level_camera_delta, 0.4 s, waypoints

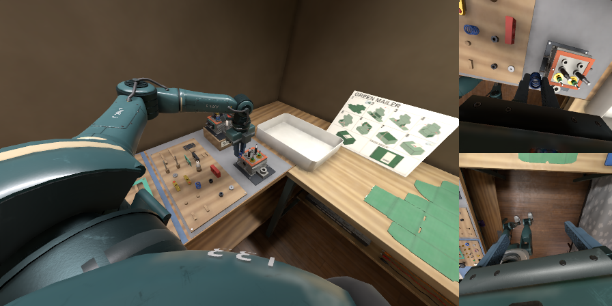R 452 86 -8, 0 100 0, 79 0 -62, 110. L 43 434 488, 0 100 0, 80 0 60, 22. Base. Head 38 42. Camera 579, 0 67 74, 100 0 0

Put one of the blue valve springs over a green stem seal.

L584486546501500499496 B500500500 E499500
